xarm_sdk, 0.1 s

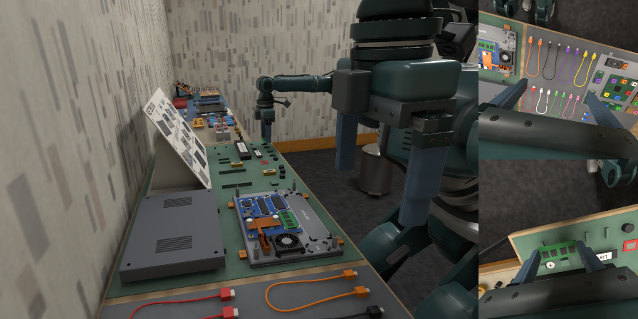R 307 -536 44, 1 1 -100, 0 100 1, 67. L 398 325 266, 0 0 -100, 0 100 0, 110. Base. Camera 570 576 407, -12 -92 -37, -99 15 -5
right.set_servo_cartesian([307.3, -535.7, 44.5, 179.4, 0.3, -179.8])
right.set_gripper_position(519)
left.set_servo_cartesian([397.6, 325.0, 265.9, -180.0, 0.0, -179.9])
left.set_gripper_position(850)
base.move(0.0, 0.0, 0.0)

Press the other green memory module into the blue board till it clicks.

right.set_servo_cartesian([315.3, -490.0, 59.5, 179.3, 0.2, -179.7])
right.set_gripper_position(481)
left.set_servo_cartesian([397.7, 325.1, 265.8, -180.0, 0.0, -180.0])
base.move(-0.2, -0.2, 0.0)
